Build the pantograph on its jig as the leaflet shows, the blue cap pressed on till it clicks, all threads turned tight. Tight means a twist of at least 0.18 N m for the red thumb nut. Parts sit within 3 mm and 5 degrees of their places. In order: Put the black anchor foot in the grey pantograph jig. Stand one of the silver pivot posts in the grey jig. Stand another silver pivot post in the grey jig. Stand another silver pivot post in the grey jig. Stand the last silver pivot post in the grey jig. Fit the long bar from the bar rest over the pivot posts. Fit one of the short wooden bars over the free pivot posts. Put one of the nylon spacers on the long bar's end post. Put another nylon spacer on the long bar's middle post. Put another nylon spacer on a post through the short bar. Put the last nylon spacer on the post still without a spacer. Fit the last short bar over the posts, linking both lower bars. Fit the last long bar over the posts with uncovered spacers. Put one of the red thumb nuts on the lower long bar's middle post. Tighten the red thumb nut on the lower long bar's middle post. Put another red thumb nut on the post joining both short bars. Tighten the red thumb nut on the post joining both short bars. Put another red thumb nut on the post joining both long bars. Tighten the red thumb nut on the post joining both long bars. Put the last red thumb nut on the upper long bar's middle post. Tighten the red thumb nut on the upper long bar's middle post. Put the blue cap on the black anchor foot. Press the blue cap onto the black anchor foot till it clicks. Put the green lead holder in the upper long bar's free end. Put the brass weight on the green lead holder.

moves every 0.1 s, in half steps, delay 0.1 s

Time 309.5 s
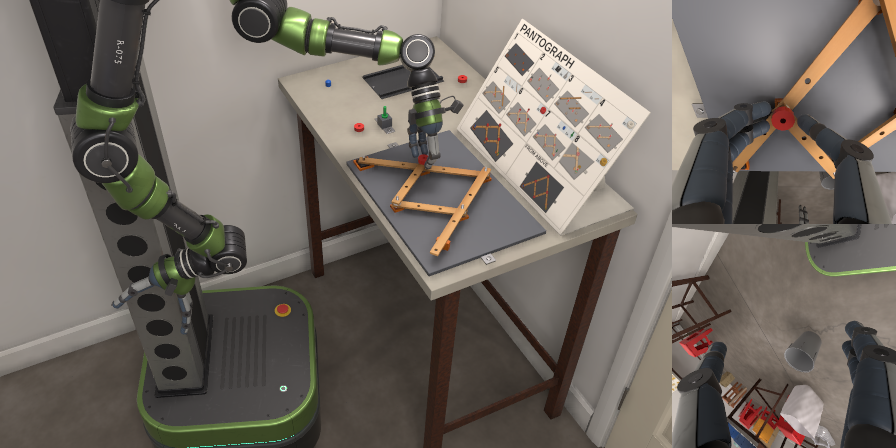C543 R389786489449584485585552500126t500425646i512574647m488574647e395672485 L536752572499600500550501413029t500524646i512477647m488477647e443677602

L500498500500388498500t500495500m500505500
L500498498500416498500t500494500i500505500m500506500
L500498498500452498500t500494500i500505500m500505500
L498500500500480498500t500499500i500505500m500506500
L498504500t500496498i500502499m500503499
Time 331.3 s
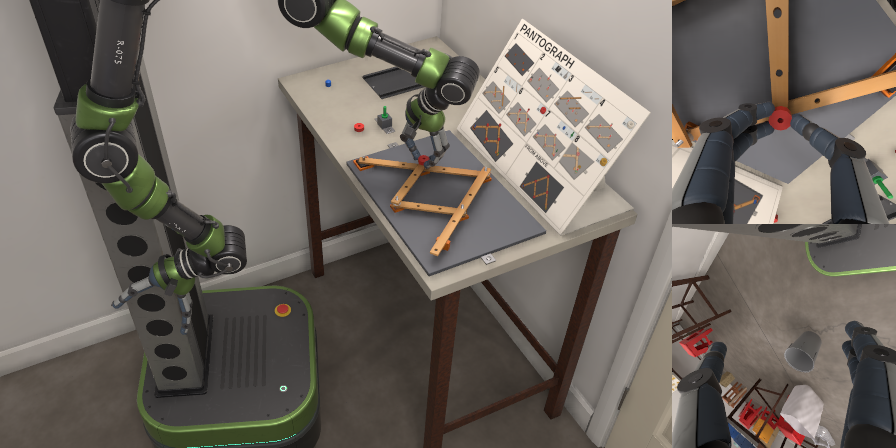C543 R389786489449584485585552500126t500425646i512574647m488574647e395672485 L535753573500600500427500568014t500514644i512481646m488484645e473662588

L498500500500570500500t500479490
L498500500500568500500t500478489i500524490m500512496
L498500500500568500500m500512495
L496500500502564500500
L496498500502544500500
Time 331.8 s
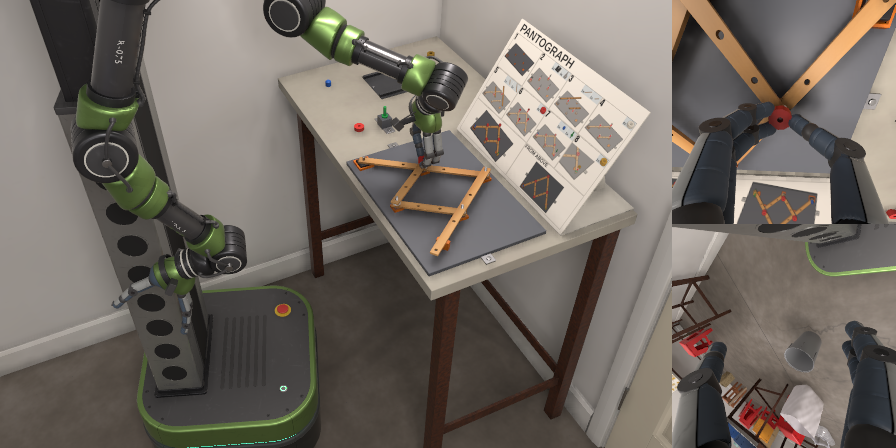C543 R389786489449584485585552500126t500425646i512574647m488574647e395672485 L536753573500600499472501596013t500514644i512481646m488485645e465667588

L496498500502524500500
hold
hold
hold
L496500500500518500500
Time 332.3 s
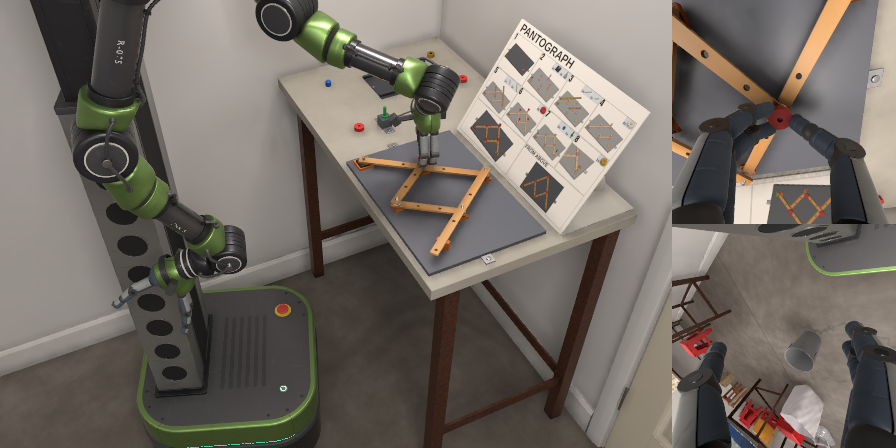C543 R389786489449584485585552500126t500425646i512574647m488574647e395672485 L536752573500600500486500599013t500514644i512481646m488485644e464668588

L496500500498536500500
L496500500500548500500
L496500500500548500500
L494500500500534500500
L494502500500520500500
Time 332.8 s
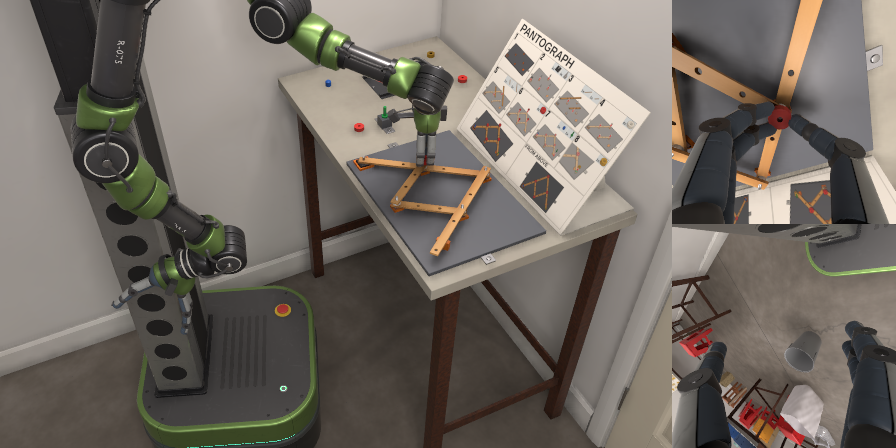C543 R389786489449584485585552500126t500425646i512574647m488574647e395672485 L536752573500600500509500600013t500514644i512481646m488485644e459670589

L494502500
hold
hold
L494502500500518500500
L494502500500536500500i500525489m500511496
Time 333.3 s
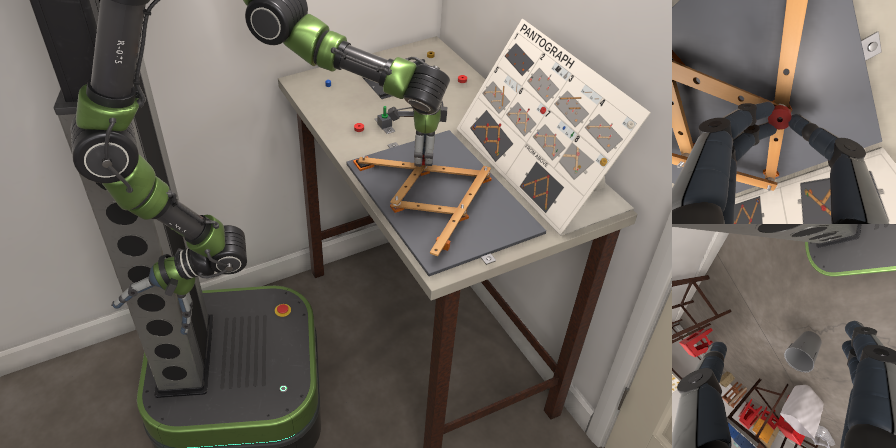C543 R389786489449584485585552500126t500425646i512574647m488574647e395672485 L536752573500600500518500598013t500514644i512481646m488485644e458671590

L494502500500548500500
L494500500500550500500
L494500500500536500500
hold
hold
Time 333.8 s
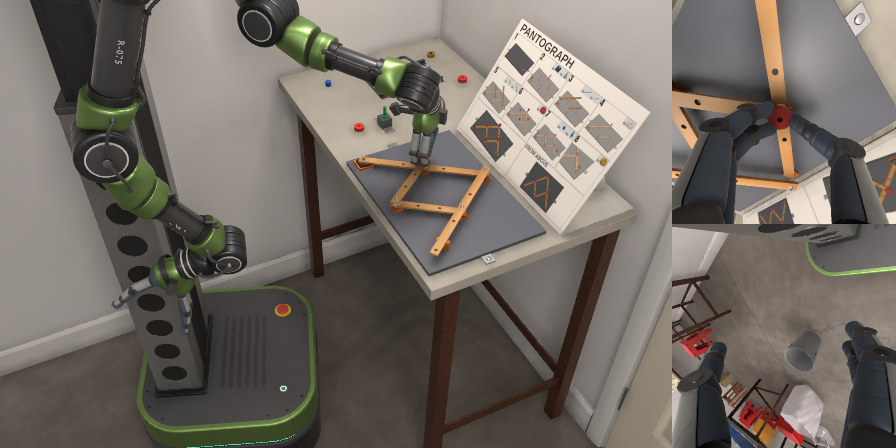C543 R389786489449584485585552500126t500425646i512574647m488574647e395672485 L536752573500600500545500589013t500514644i512481646m488486644e453673592

hold
L494502500500518500500
L494502500500532500500
L494502500500542500500
L492502500500542500500
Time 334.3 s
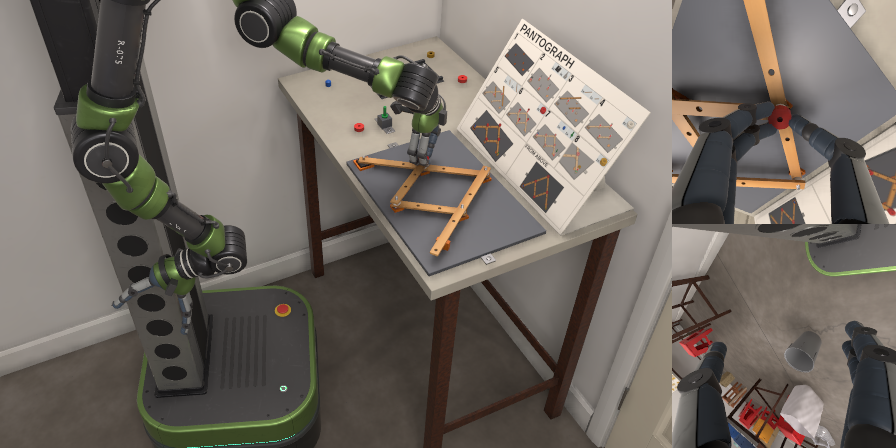C543 R389786489449584485585552500126t500425646i512574647m488574647e395672485 L536752573500600500553500585013t500514644i512481646m488486644e451674593

L492502502500530500500
L492502502
hold
hold
Lt500484493i500520492m500507497
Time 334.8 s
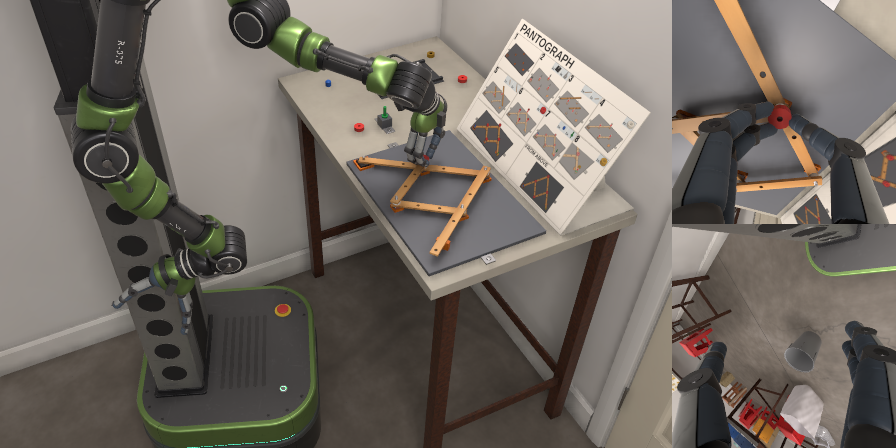C543 R389786489449584485585552500126t500425646i512574647m488574647e395672485 L537752573500600500568500574013t500514644i512481646m488486644e448675594

Lt500494498i500507498m500502499
Lt500501500i500499500m500499500
Lt500502500i500498500m500497500
Lt500503500i500497500m500496500
Lt500503499i500496500m500495500
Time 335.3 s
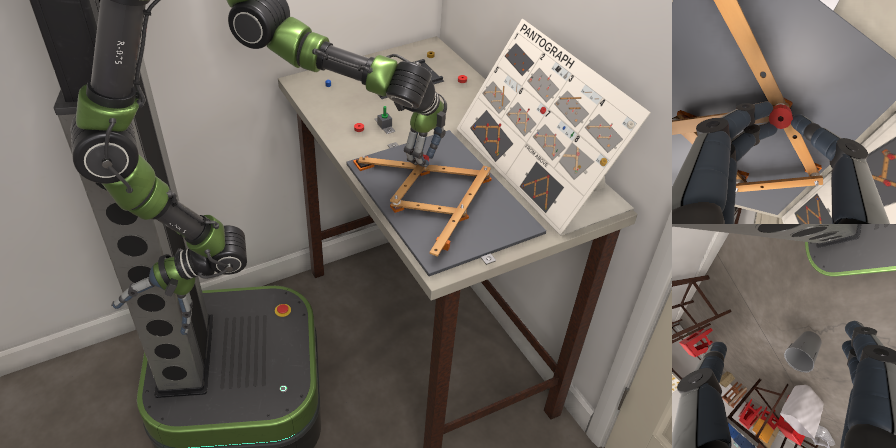C543 R389786489449584485585552500126t500425646i512574647m488574647e395672485 L536752573500600500568500573018t500518644i512479646m488485644e448675594

Lt500507500i500494500m500491501
Lt500509501i500496500m500490502
Li500499500m500490502
Lt500503501m500497501
L500498500
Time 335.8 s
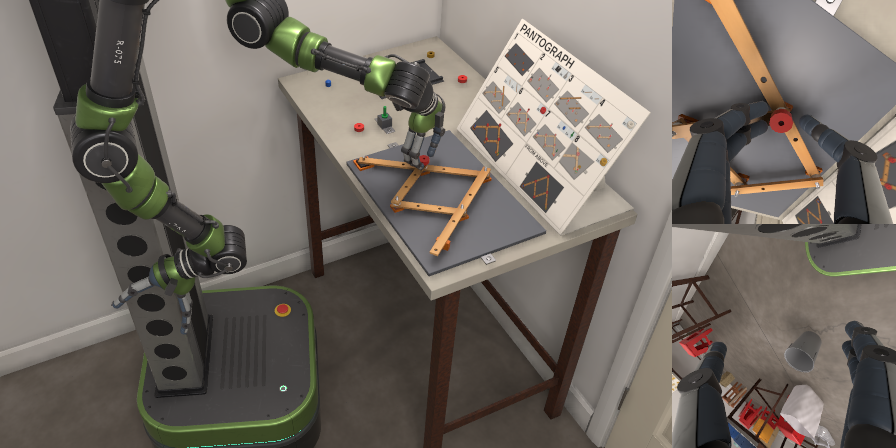C543 R389786489449584485585552500126t500425646i512574647m488574647e395672485 L536753573500600500568500573035t500527645i512475647m488474646e448675595

L498494500
L498488500
L498480500
L496474504500496500500t500501500i500499500
L477468529500478500500m500499500
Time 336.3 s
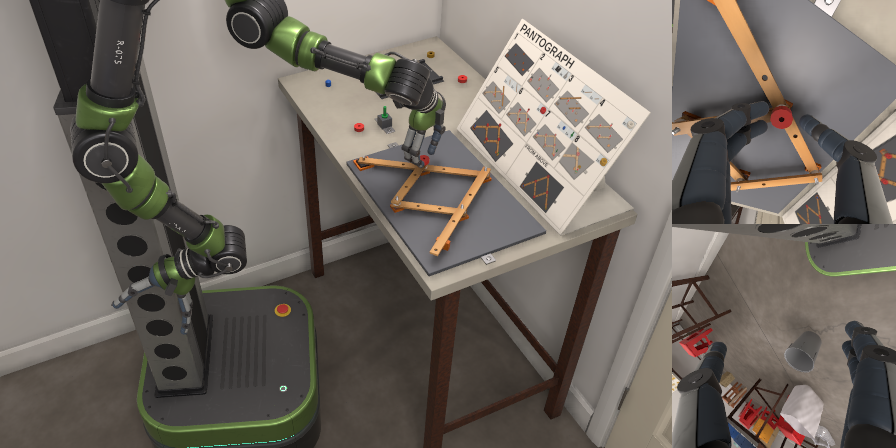C543 R389786489449584485585552500126t500425646i512574647m488574647e395672485 L536750573500600500568500573034t500526645i512475647m488475646e447675595

L455466558500452500500
L430476591500426500500
L415488612500408500500
L406498625500398500500
L402502627500394502500
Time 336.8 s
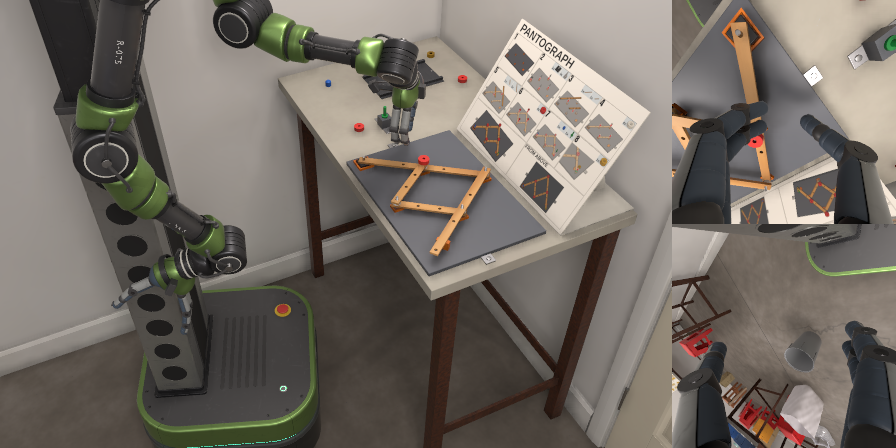C543 R389786489449584485585552500126t500425646i512574647m488574647e395672485 L521745592500600499520501598036t500527645i512474647m488474646e436678602

L402502627502394502500
L406504623502396502500
L421516604502412502500
L438526581502432502500
L462524548502460502500
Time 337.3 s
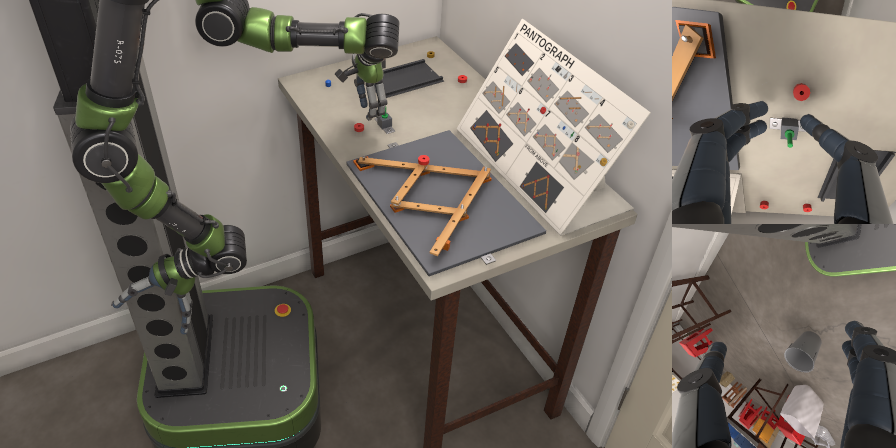C543 R389786489449585485585552500126t500425646i512574647m488574647e395672485 L503748617500600499450501587036t500527645i512474647m488474646e426679606

hold
hold
hold
hold
L494520496
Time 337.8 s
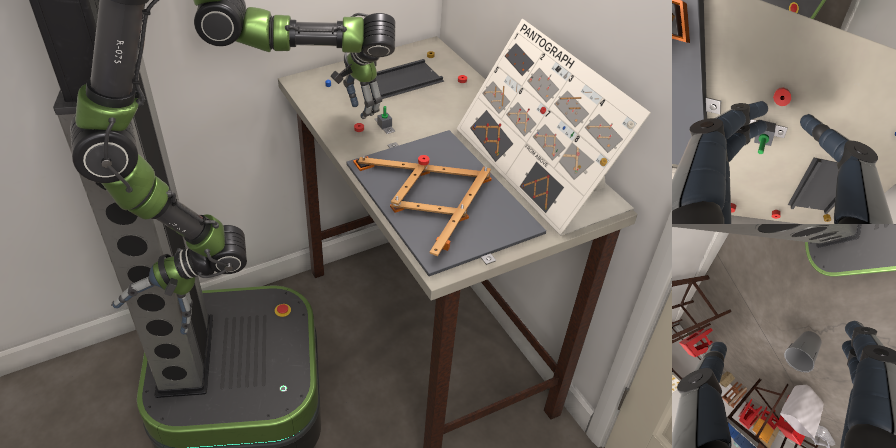C543 R389786489449584485585552500126t500425646i512574647m488574647e395672485 L501749620500600500443500582036t500527645i512474647m488474646e426679606

L490540494
L488550493
L492546492
L494536494
L496528498
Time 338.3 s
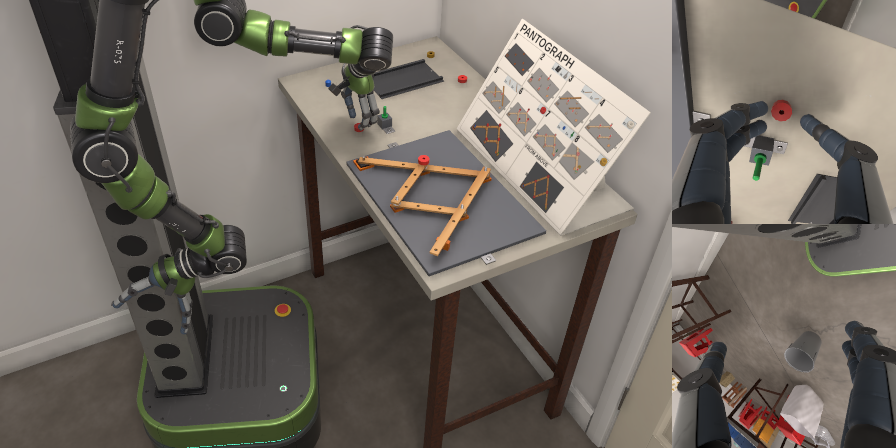C543 R389786489449584485585552500126t500425646i512574647m488574647e395672485 L499759619499600500443499582036t500527645i512474647m488474646e426679606

L498518500
L500512500
hold
hold
hold
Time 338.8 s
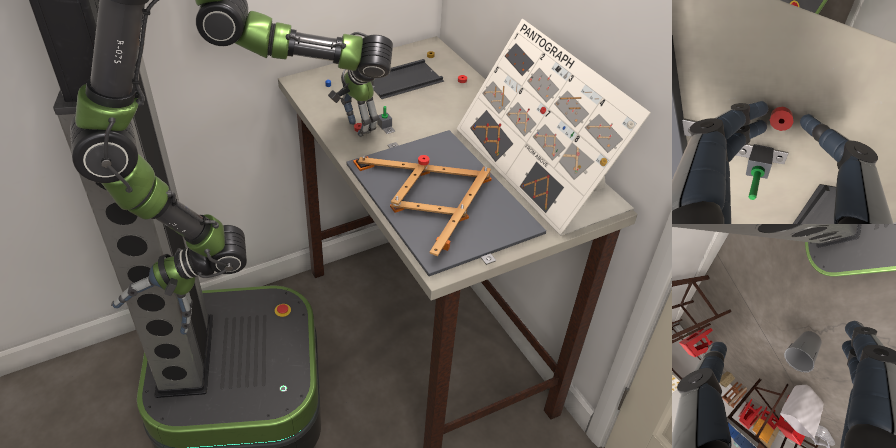C543 R389786489449584485585552500126t500425646i512574647m488574647e395672485 L499761618500600500443500582036t500527645i512474647m488474646e427679606

Lt500495500i500505500m500504500
hold
Li500505500
Lt500495500i500505500m500504500
Lt500495500i500505500m500504500
Li500505500
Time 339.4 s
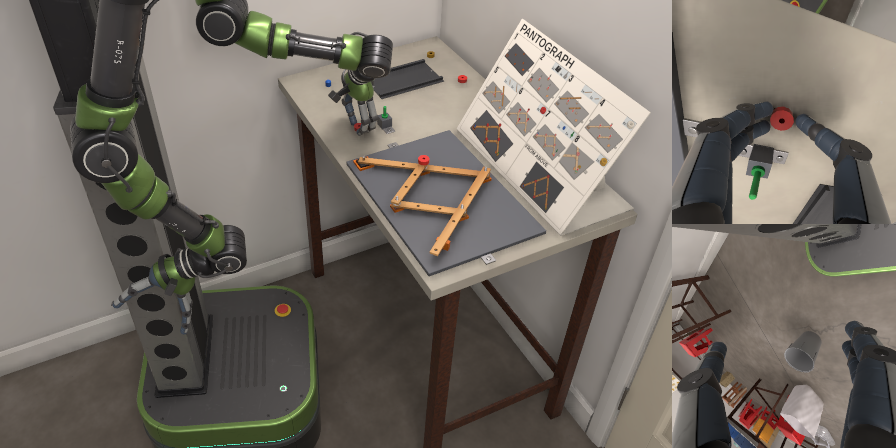C543 R389786489449584485585552500126t500425646i512574647m488574647e395672485 L499761618500600500443500582023t500520645i512481647m488479646e427679606

Lt500495500i500505500m500504500
Lt500501500i500501500m500504501
Lt500501500
Lt500497499i500503499m500500499
Lt500492497i500506498m500502498
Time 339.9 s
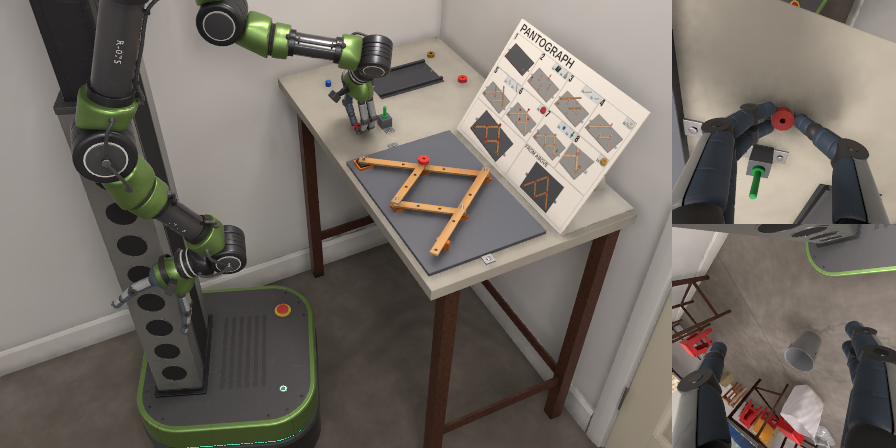C543 R389786489449584485585552500126t500425646i512574647m488574647e395672485 L499761618500600500443500582020t500520646i512483647m488482647e427679606

Lt500490497i500507498m500503498
L498498500m500504499
L498492500m500505499
L498484500m500506498
L500474500i500508497
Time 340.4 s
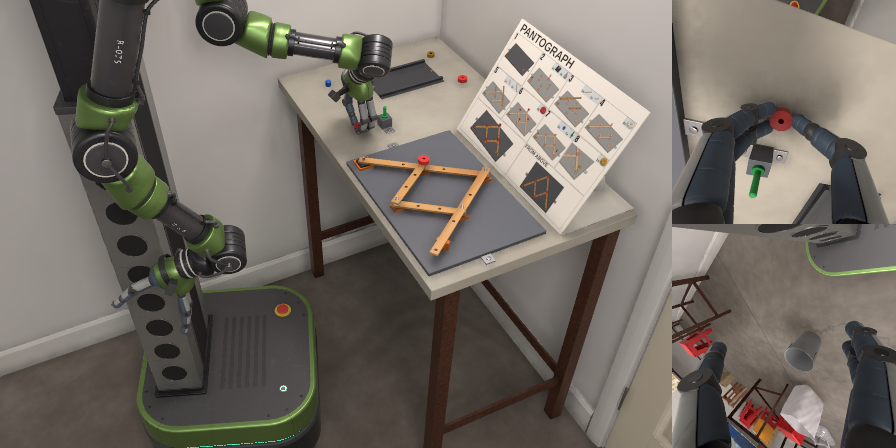C543 R389786489449584485585552500126t500425646i512574647m488574647e395672485 L499760618500600500443500582017t500516645i512483647m488481646e426679606

L500466500
L500458500
L498458500
L498462500t500492497m500506498
L498472500
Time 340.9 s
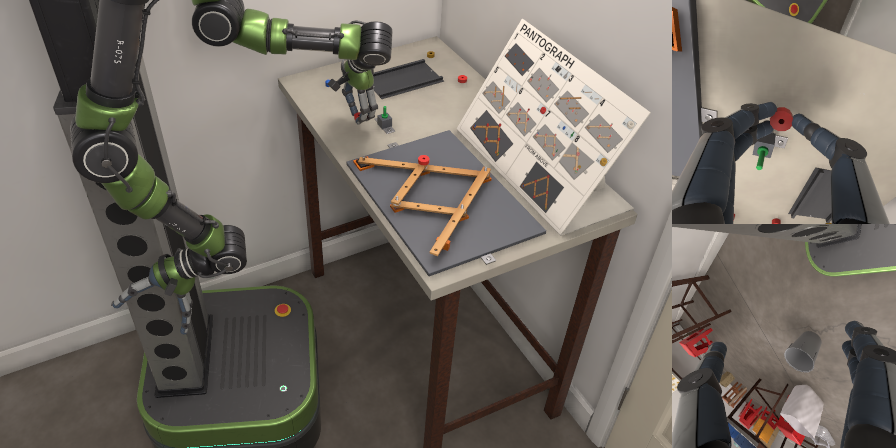C543 R389786489449584485585552500126t500425646i512574647m488574647e395672485 L499752618500600500443500582017t500517645i512484646m488482646e424679606

hold
Lm500507498
L500498500i500508497
hold
Lt500491497
L500490496500494490500i500509497
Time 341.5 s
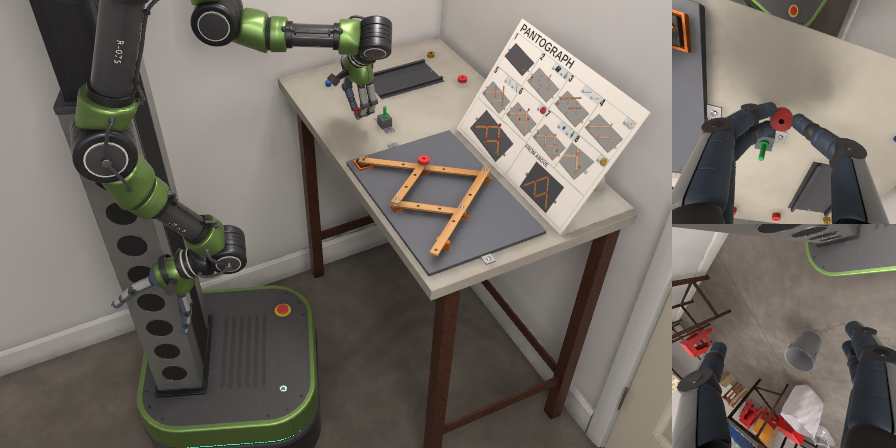C543 R389786489449584485585552500126t500425646i512574647m488574647e395672485 L499750618500600500443500582016t500517645i512484646m488482646e424679606

L499474488501484476500m500508498
L501468472500468462500
L502474454494448452500
L507486438484430455500
L513496429472418465500
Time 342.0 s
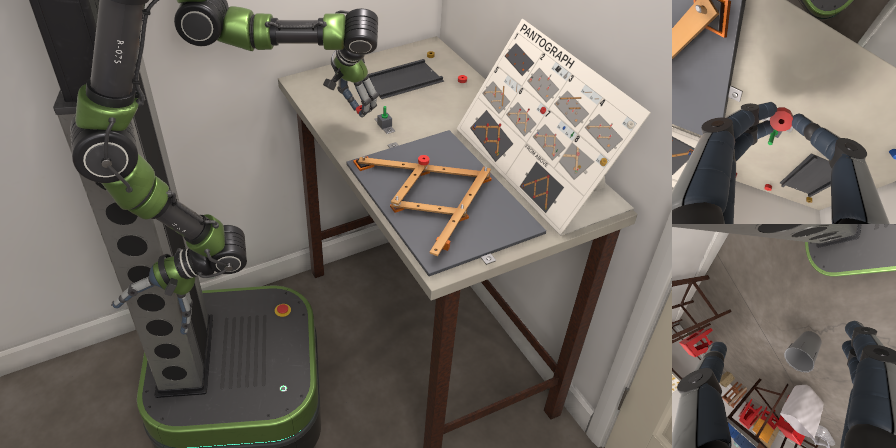C543 R389786489449585485585552500126t500425646i512574647m488574647e395672485 L500745611527596501425520563016t500517645i512484646m488482646e414679607

L516498423463414478500
L518500421457412488500
L520498419456412498500
L520498419454410508500
L520498419459410518500
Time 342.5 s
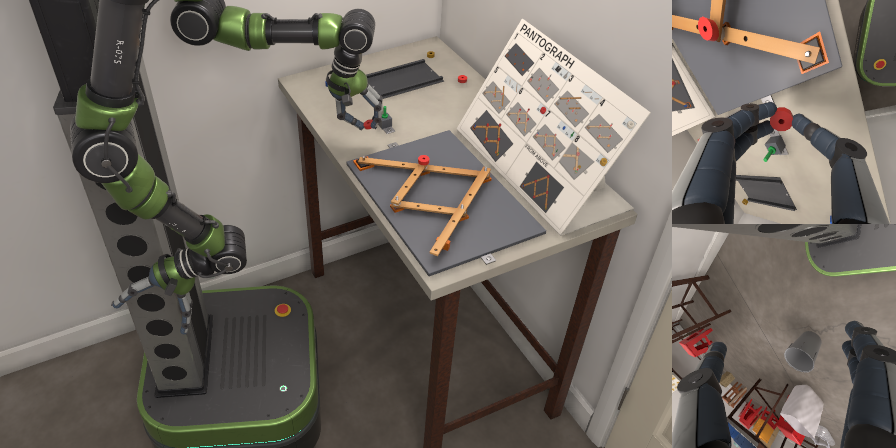C543 R389786489449584485585552500126t500425646i512574647m488574647e395672485 L504745593536593496407536494016t500517645i512484646m488482646e415679607

L522498421463410526500
L522498421474412535500
L522498423482414543500
L524498423492414546500
L523498425498412542500
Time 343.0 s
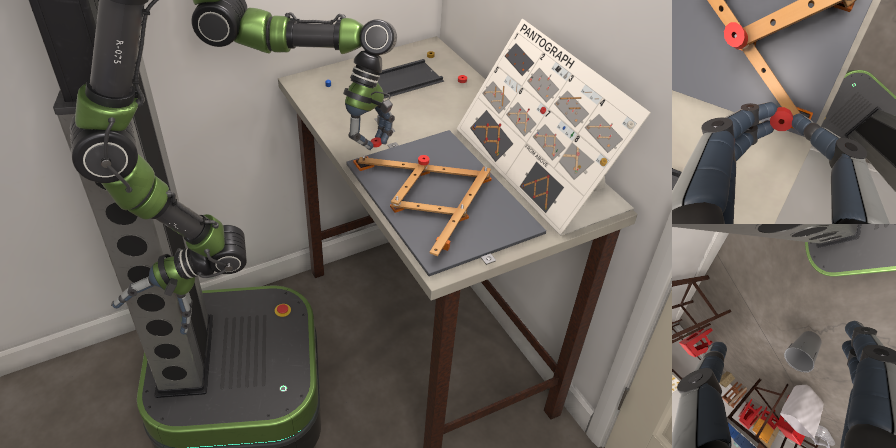C543 R389786489449585485585552500126t500425646i512574647m488574647e395672485 L509745576513599497429507430016t500517645i512484646m488482646e429679605

L522498421499408530500
L518498419499404516500
L516498417498402506500
L516496417498400500500
L518498417498400498500
